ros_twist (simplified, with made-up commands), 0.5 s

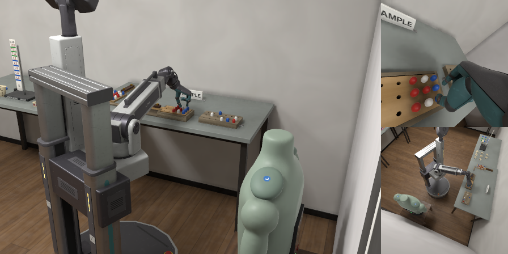R 637 164 866, 0 0 -100, 91 -42 0, 8, tips 15 28 121, 16 69 123, 7 33 78, -8 28 70, -18 31 61. Base. Camera -931 -1347 1673, 67 62 -40, 69 -73 2

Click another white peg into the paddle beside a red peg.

twist: {linear: {x: 0.130, y: -0.178, z: 0.000}, angular: {x: 0.00, y: 0.00, z: 0.00}}
gripper: {position: 0.010}
thumb: {thumb_x: 0.000, thumb_y: 0.000, thumb_z: 0.000}
index: {index_x: 0.000, index_y: 0.000, index_z: 0.000}
middle: {middle_x: -0.001, middle_y: 0.002, middle_z: 0.008}
ring: {ring_x: -0.001, ring_y: 0.005, ring_z: 0.011}
little: {little_x: -0.001, little_y: 0.002, little_z: 0.012}
cmd_vel: {linear: {x: 0.000, y: 0.000}, angular: {z: 0.000}}
